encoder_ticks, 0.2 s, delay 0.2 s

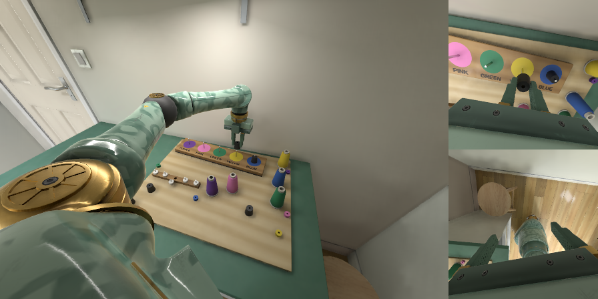R joints 105 74 -87 125 -124 119 -128, 388 -326 220, 0 0 -100, -65 -76 1, 110. L joints 92 55 -87 68 120 -104 71, 562 445 121, -1 -1 -100, 43 -90 1, 25. Torso joints 298. Base. Head 48 39. Camera 139 64 545, 52 58 -63, 74 -67 0
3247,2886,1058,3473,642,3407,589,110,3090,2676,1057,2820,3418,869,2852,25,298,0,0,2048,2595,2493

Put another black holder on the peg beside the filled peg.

3247,2886,1058,3473,642,3407,589,110,3072,2669,1060,2801,3397,892,2830,0,298,0,0,2048,2593,2494
